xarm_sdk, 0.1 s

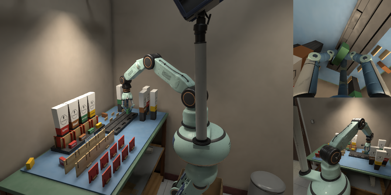R 535 -283 121, -7 0 -100, 99 -8 -7, 14, tips 0 -22 146, 7 9 142, -7 9 142. Base. Camera -99 1122 693, 31 -91 -29, -95 -32 1
arm.set_servo_cartesian([535.0, -283.0, 120.7, -175.9, 0.2, 85.6])
arm.set_gripper_position(82)
arm.move_thumb(0.0, -21.6, 146.3)
arm.move_index(6.7, 9.3, 142.1)
arm.move_middle(-7.1, 9.2, 141.9)
base.move(0.0, 0.0, 0.0)

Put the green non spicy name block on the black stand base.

arm.set_servo_cartesian([535.6, -285.2, 86.7, -175.9, 0.2, 89.6])
arm.set_gripper_position(0)
arm.move_thumb(0.0, -6.6, 139.3)
arm.move_index(0.4, 0.0, 136.5)
arm.move_middle(-0.7, 0.0, 136.4)
base.move(0.1, 0.0, 0.0)
